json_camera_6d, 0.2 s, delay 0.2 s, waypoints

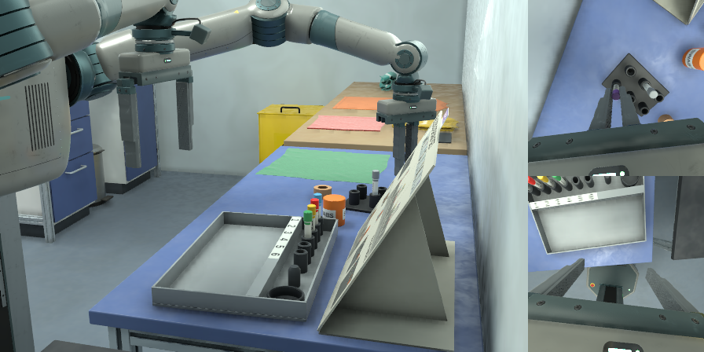R -174 -42 1058, 1 96 27, -49 24 -84, 128. L 323 -12 1447, 2 96 28, -93 12 -35, 16. Base. Camera 472, -1 -96 -27
{"right": {"position": [-0.174, -0.042, 1.058], "rotation": [0.869, 0.125, -0.479, -0.494, 0.240, -0.836], "gripper": 0.128}, "left": {"position": [0.323, -0.012, 1.447], "rotation": [0.369, 0.250, -0.895, -0.929, 0.121, -0.349], "gripper": 0.016}, "base": [0.000, 0.000, 0.000]}

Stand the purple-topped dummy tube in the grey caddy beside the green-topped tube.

{"right": {"position": [-0.174, -0.042, 1.058], "rotation": [0.869, 0.124, -0.479, -0.494, 0.241, -0.835], "gripper": 0.128}, "left": {"position": [0.322, -0.023, 1.443], "rotation": [0.363, 0.248, -0.898, -0.932, 0.111, -0.346], "gripper": 0.011}, "base": [0.000, 0.000, 0.000]}
